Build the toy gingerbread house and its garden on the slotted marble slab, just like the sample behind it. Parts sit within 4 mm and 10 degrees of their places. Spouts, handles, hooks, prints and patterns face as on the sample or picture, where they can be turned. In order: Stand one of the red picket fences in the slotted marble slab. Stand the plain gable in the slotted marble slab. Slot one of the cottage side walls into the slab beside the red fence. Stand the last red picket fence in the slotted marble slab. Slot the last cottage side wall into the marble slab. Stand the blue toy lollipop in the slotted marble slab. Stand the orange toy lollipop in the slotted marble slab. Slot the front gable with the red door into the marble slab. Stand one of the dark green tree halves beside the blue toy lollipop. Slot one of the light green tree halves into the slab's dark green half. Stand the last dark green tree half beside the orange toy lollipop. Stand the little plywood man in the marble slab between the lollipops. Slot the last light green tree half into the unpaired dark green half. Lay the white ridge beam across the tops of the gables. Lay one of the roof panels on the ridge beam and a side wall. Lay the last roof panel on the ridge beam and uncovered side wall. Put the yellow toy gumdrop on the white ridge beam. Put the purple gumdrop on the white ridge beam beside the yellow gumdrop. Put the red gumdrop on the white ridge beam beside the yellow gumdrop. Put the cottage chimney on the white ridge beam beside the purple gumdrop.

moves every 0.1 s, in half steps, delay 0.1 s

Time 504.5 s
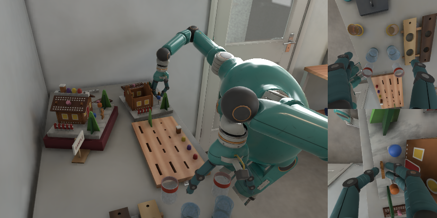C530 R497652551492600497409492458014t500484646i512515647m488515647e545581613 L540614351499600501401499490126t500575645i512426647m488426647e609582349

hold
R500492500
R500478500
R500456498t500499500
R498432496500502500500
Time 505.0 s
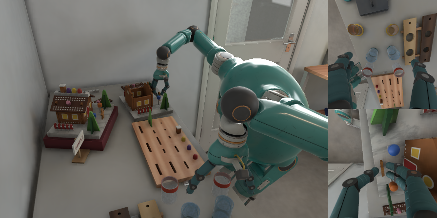C530 R497647551492600497409492458015t500484646i512516647m488516647e546580613 L540614351499600501401499490126t500575645i512426647m488426647e609582349

R496420482
R493420459500502498500e470476477
R489432435
R485452414500504498500
R484476402
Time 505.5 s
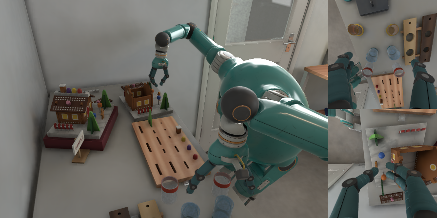C530 R495628535494600498408493461015t500483646i512516647m488516647e536574605 L540614351499600500401499490126t500575645i512426647m488426647e609582349

R484490400500504500500
R485498398500504500500
R485506396500504500500e433484416
R485510396500504500500e439488413
R485512398498504500500e447492411
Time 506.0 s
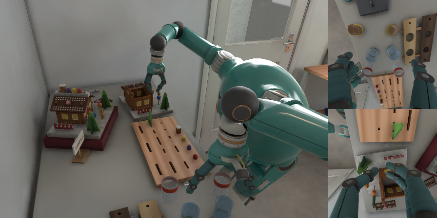C530 R491629507494600499407494464015t500483646i512516647m488516647e517570583 L540614351499600500401499490126t500575645i512426647m488426647e609582349

R484514402498504500500e455496414
R485514412
R490518431500502500500
R494522457
R498518480498502500500
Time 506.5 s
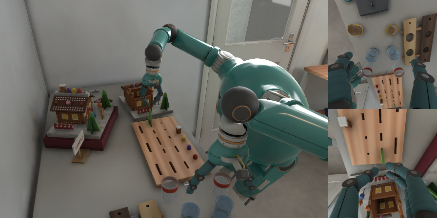C530 R488634489495600499406495466015t500483646i512516647m488516647e507571564 L540614351499600501401499490126t500575645i512426647m488426647e609582349

hold
R500502500
hold
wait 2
R500516502500498500500
R500532502
